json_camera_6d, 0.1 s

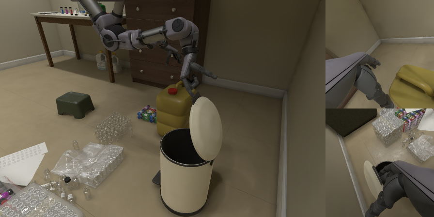R 153 -81 709, 68 73 -4, -73 68 11, 67, tips 15 -12 123, 25 96 126, 5 44 75, -11 40 66, -27 37 60. L 78 -319 1316, 10 91 41, -88 27 -39, 96, tips 15 12 123, 26 -105 124, 5 -106 125, -16 -106 122, -40 -102 103. Base. Camera 896, 0 -87 -50
{"right": {"position": [0.153, -0.081, 0.709], "rotation": [-0.107, 0.048, -0.993, -0.726, 0.678, 0.111], "gripper": 0.067, "thumb": [0.015, -0.012, 0.123], "index": [0.025, 0.096, 0.126], "middle": [0.005, 0.044, 0.075], "ring": [-0.011, 0.040, 0.066], "little": [-0.027, 0.037, 0.060]}, "left": {"position": [0.078, -0.319, 1.316], "rotation": [0.464, 0.322, -0.825, -0.881, 0.269, -0.390], "gripper": 0.096, "thumb": [0.015, 0.012, 0.123], "index": [0.026, -0.105, 0.124], "middle": [0.005, -0.106, 0.125], "ring": [-0.016, -0.106, 0.122], "little": [-0.040, -0.102, 0.103]}, "base": [0.000, 0.000, 0.000]}

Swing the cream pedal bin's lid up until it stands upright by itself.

{"right": {"position": [0.195, -0.086, 0.679], "rotation": [-0.058, 0.005, -0.998, -0.709, 0.704, 0.045], "gripper": 0.066, "thumb": [0.015, -0.012, 0.123], "index": [0.025, 0.093, 0.127], "middle": [0.005, 0.044, 0.074], "ring": [-0.011, 0.040, 0.066], "little": [-0.027, 0.037, 0.060]}, "left": {"position": [0.078, -0.319, 1.316], "rotation": [0.463, 0.323, -0.825, -0.881, 0.268, -0.390], "gripper": 0.096, "thumb": [0.015, 0.012, 0.123], "index": [0.026, -0.105, 0.124], "middle": [0.005, -0.106, 0.125], "ring": [-0.016, -0.106, 0.122], "little": [-0.040, -0.102, 0.103]}, "base": [0.000, 0.000, 0.000]}
